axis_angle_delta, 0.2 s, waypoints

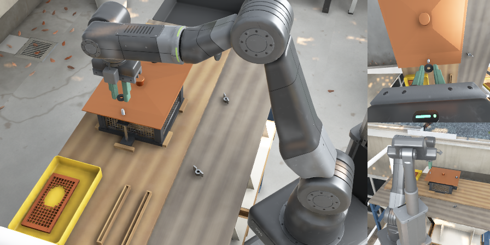R 340 -471 1053, 0 0 -100, -61 79 0, 23. Camera 689 357 1894, -37 -57 -73, -83 55 -1

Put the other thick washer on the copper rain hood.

position: 0.0 0.0 -1.3; gripper: 0.0
